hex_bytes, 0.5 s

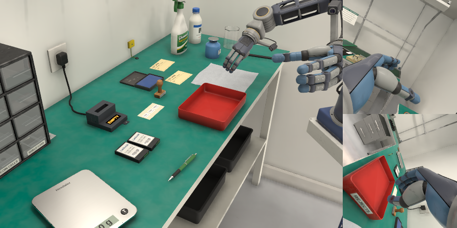R 221 542 1151, -45 89 -8, -41 -29 -87, 30, tips 13 18 104, 18 60 105, 3 61 105, -10 62 102. L 194 243 531, -99 8 -13, -11 19 98, 81, tips 13 10 103, 18 -89 104, 3 -89 105, -11 -90 102. Camera 669, 1 54 84, 100 -1 0

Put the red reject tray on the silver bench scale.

80A6D5A5F7577966BF9BE800800800800800800800800800800800800800800800800800800000800800800800800800800800800800800800
